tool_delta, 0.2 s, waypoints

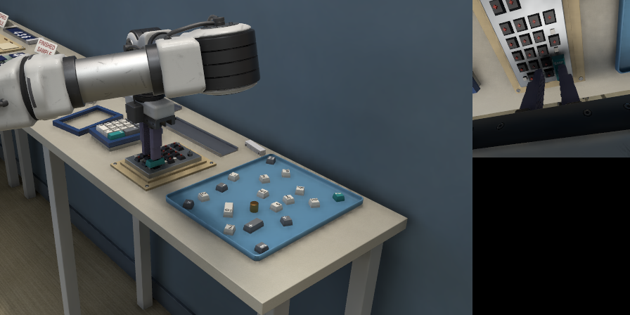R -159 538 1087, 1 100 0, 66 -1 -75, 21. Base. Camera 593, 1 45 89, 100 -3 0

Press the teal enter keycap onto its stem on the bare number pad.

R500498507500500500500 B500500500
